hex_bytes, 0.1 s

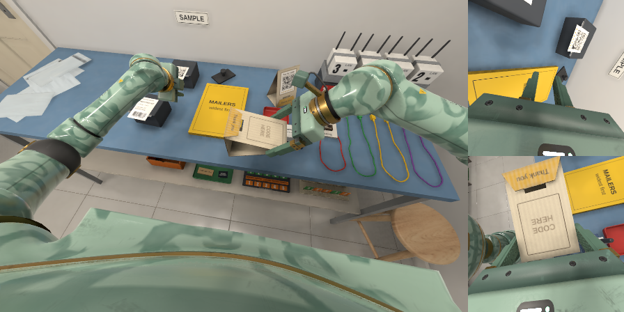R 103 359 266, -62 78 10, 17 1 99, 103. L -204 431 536, 10 75 66, 11 -66 74, 30. Base. Camera 1364, 0 87 49, 100 0 0

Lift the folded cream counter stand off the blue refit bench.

800800800800800800153800800800800800800BAF8868867FF
